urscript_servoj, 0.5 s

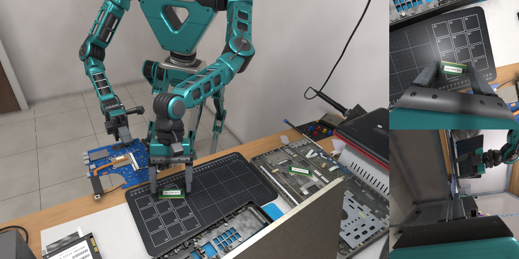R joints 31 23 -65 75 -138 -15 -94, 547 20 757, 69 73 -3, 1 4 100, 4. L joints 70 16 -71 42 -129 69 49, 679 219 778, 35 14 -93, 37 -93 0, 78. Torso joints 135. Camera 1094 399 1319, -75 -23 -62, -31 95 4
servoj([0.5433, 0.3983, -1.1300, 1.3099, -2.4030, -0.2538, -1.6412]) # right
rq_move(243) # right
servoj([1.2245, 0.2744, -1.2389, 0.7255, -2.2586, 1.2117, 0.8615]) # left
rq_move(44) # left
set_torso([0.135])

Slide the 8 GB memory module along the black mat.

servoj([0.5425, 0.3976, -1.1269, 1.3106, -2.4043, -0.2475, -1.6467]) # right
rq_move(254) # right
servoj([1.2163, 0.2513, -1.2409, 0.6729, -2.2582, 1.1791, 0.8432]) # left
